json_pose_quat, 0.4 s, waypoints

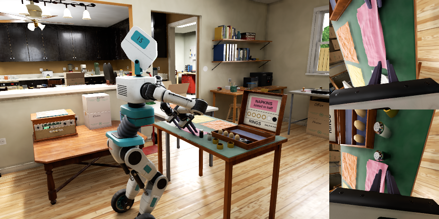R 436 -200 25, 60 -2 -80, -80 3 -60, 18. L 442 -9 24, 60 -2 -80, -80 3 -60, 18. Base. Camera -656 -1470 578, 53 82 -21, 84 -54 -2
{"right": {"position": [0.436, -0.200, 0.025], "rotation": [0.218, -0.658, 0.684, -0.228], "gripper": 0.018}, "left": {"position": [0.442, -0.009, 0.024], "rotation": [0.221, -0.659, 0.682, -0.227], "gripper": 0.018}, "base": [0.000, 0.000, 0.000]}

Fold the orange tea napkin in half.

{"right": {"position": [0.412, -0.200, 0.042], "rotation": [0.180, -0.669, 0.696, -0.187]}, "left": {"position": [0.419, -0.008, 0.042], "rotation": [0.183, -0.669, 0.696, -0.187]}}
